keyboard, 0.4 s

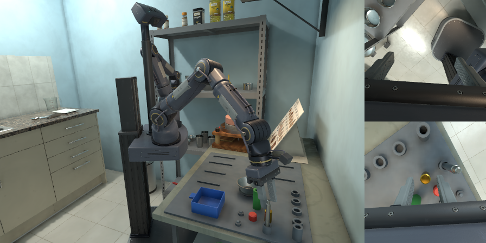R 251 421 583, 16 97 -20, -79 0 -62, 40. L -61 292 1657, 0 100 0, 29 0 -96, 110. Base. Camera 503, -1 25 97, 100 5 0

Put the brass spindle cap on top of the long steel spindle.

R> f30 s1
